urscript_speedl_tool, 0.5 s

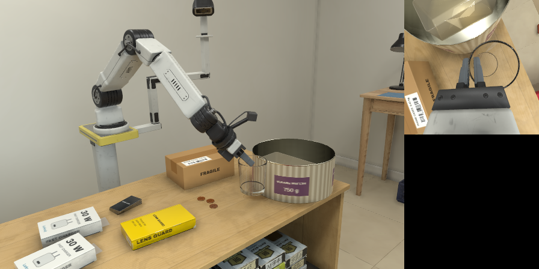R 118 337 848, 65 73 20, 29 0 -96, 8. Camera 1339, -1 28 96, 100 5 0

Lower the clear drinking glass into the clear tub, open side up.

speedl(in_tool([0.166, -0.022, -0.106, 0.15, 0.00, -0.23]), a=5)
rq_move(255)
